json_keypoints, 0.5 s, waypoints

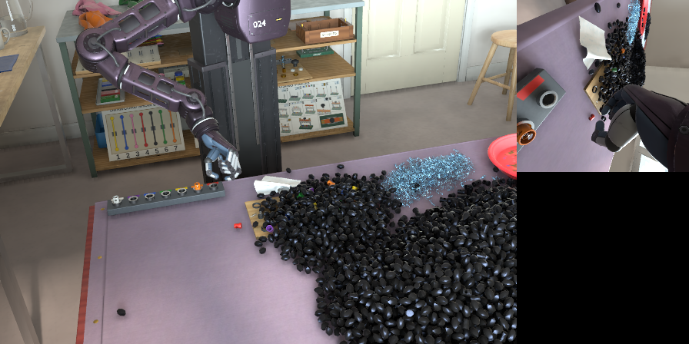R 363 -306 75, 48 -51 -71, 60 79 -16, 5, tips 15 27 90, 15 53 92, 5 36 62, -8 34 56, -18 33 50. Base. Camera 1402 -781 733, -76 42 -49, 52 85 -7
{"arm": {"points": [304.7, -245.2, 160.7, 355.2, -316.0, 77.1, 370.2, -296.2, 73.1], "thumb": [14.9, 26.7, 90.1], "index": [15.0, 52.7, 92.2], "middle": [5.1, 36.1, 62.5], "ring": [-8.1, 33.7, 55.6], "little": [-17.8, 32.9, 50.1]}, "base": [0.0, 0.0, 0.000]}

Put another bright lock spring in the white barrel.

{"arm": {"points": [410.9, -255.0, 188.8, 434.1, -287.1, 74.8, 440.3, -262.8, 72.0], "thumb": [14.8, 26.8, 89.7], "index": [14.9, 52.5, 92.2], "middle": [5.0, 36.2, 62.7], "ring": [-8.1, 33.8, 55.9], "little": [-17.7, 33.0, 50.1]}, "base": [0.2, 0.0, 0.000]}
